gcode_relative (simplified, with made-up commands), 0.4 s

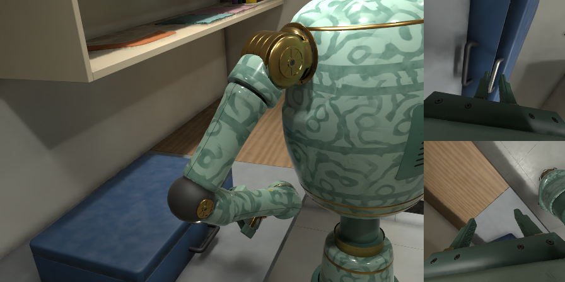R 383 -264 322, 37 5 -93, -93 0 -37, 80. L 231 300 132, 76 51 -40, 32 24 92, 20. Base. Camera -588 752 748, 80 -46 -39, -53 -85 -9

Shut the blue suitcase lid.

T2 G91 G1 X-51.6 Y44.4 Z13.7 A-3.8 B5.9 C-0.3 S80.8
